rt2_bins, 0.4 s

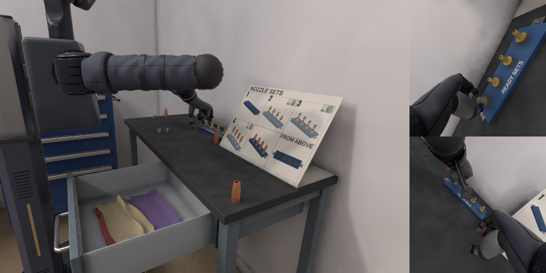R 528 -73 888, 0 0 -100, 99 13 0, 17, tips 15 24 124, 15 69 125, 6 44 74, -10 41 66, -21 39 60. L 697 117 844, 26 31 -92, -93 33 -15, 3, tips 15 -35 124, 16 -60 125, 7 -45 62, -10 -43 56, -22 -42 51. Base. Camera 4 -938 1147, 52 80 -30, 84 -54 3

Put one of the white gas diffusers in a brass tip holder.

0 128 128 128 128 128 128 210 128 128 128 128 128 128 128 128 128 128 128 128 128 128 128 128 128 130 128 128 128 255 128 128 128 128 128 128 128 128 128 128 128 128 128 128 128 128 128 128
